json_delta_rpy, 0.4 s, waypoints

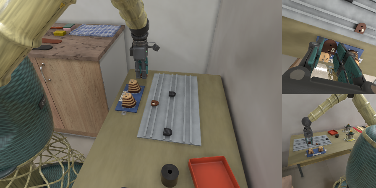R 598 216 113, 2 -1 -100, -28 -96 0, 34. Base. Camera 535 -573 591, 5 79 -61, 99 -10 -4

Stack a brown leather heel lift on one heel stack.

{"arm": {"position": {"x": -37.8, "y": 12.9, "z": -4.4}, "rotation": {"roll": 0.2, "pitch": 0.6, "yaw": 0.0}, "grip": 0.26}}
